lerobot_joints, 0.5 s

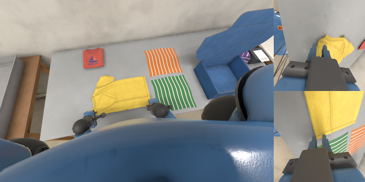R joints -28 -37 133 -13 -72 -60, 292 -155 840, 45 0 -89, 89 0 45, 22. L joints 9 -40 135 5 -69 80, 291 233 843, 44 0 -90, 90 0 44, 22. Torso joints 692. Base. Camera 87 -12 1594, 39 -8 -92, -20 -98 0
{"right_j1.pos": -28.3, "right_j2.pos": -37.5, "right_j3.pos": 133.1, "right_j4.pos": -12.8, "right_j5.pos": -72.3, "right_j6.pos": -60.2, "right_grip.pos": 23, "left_j1.pos": 9.4, "left_j2.pos": -40.0, "left_j3.pos": 134.6, "left_j4.pos": 4.6, "left_j5.pos": -69.0, "left_j6.pos": 80.0, "left_grip.pos": 24, "t1.pos": 692.2, "forward.pos": 0.0, "left.pos": 0.0, "turn_left.pos": 0.0}

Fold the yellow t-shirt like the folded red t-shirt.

{"right_j1.pos": -19.6, "right_j2.pos": -26.5, "right_j3.pos": 137.7, "right_j4.pos": -6.3, "right_j5.pos": -93.2, "right_j6.pos": -71.6, "right_grip.pos": 23, "left_j1.pos": 3.4, "left_j2.pos": -26.4, "left_j3.pos": 139.0, "left_j4.pos": 1.3, "left_j5.pos": -93.8, "left_j6.pos": 87.0, "left_grip.pos": 24, "t1.pos": 692.1, "forward.pos": -0.1, "left.pos": -0.2, "turn_left.pos": 0.0}
